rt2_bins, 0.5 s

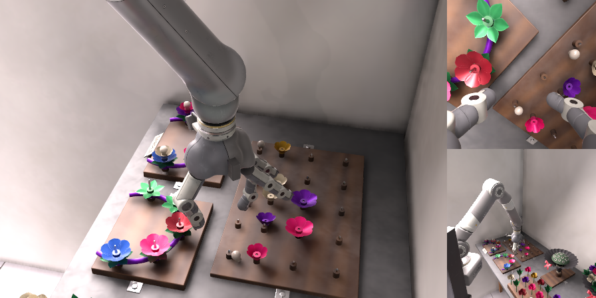R 500 -251 886, 4 0 -100, 99 -10 4, 68, tips 0 -46 176, 30 124 158, 0 44 178, -30 119 162. Base. Camera 125 -850 1565, 43 67 -61, 84 -54 0

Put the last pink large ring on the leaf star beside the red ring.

0 203 84 113 128 128 184 141 128 128 128 128 128 128 128 128 128 128 129 127 128 128 128
